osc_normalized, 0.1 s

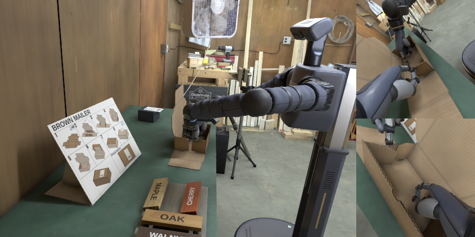R 522 -68 15, -9 -3 -100, 91 40 -9, 0, tips 32 78 94, 29 114 120, 5 40 64, -10 38 59, -22 38 55. L 541 162 69, 7 0 -100, -2 100 0, 0, tips 33 -78 95, 28 -108 122, 5 -40 64, -10 -37 59, -22 -37 55. Base. Camera 417 1315 579, 16 -94 -31, -98 -19 6

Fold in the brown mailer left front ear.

[0.000, 0.000, 0.000, 0.000, 0.000, 0.000, 1.00, 0.000, 0.000, 0.000, 0.000, 0.000, 0.000, 0.000, 0.000, 0.000, 0.000, 0.000, 0.000, 0.000, 0.000, 0.000, -0.020, -0.051, -0.002, 0.006, 0.022, 0.003, 1.00, 0.000, 0.000, 0.000, 0.000, 0.000, 0.000, 0.000, 0.000, 0.000, 0.000, 0.000, 0.000, 0.000, 0.000, 0.000, 0.000, 0.000, 0.000]
